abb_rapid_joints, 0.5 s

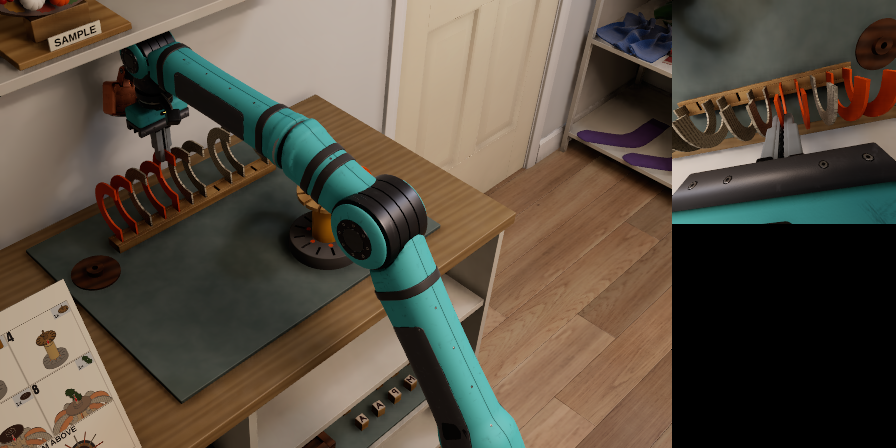R joints -11 30 57 0 94 3, 928 174 156, -1 -1 -100, -14 99 0, 3. Base. Camera -365 741 1176, 60 -46 -65, -59 -81 3
MoveAbsJ [-11.4,30.2,56.7,-0.2,93.6,3.1], vmax, fine, tool0;
g_MoveTo 3.2;
Set_base [0.0,0.0,0.0];

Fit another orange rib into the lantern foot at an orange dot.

MoveAbsJ [-11.3,23.6,65.7,0.3,91.3,21.6], vmax, fine, tool0;
g_MoveTo 0.2;
Set_base [-0.1,0.0,0.0];
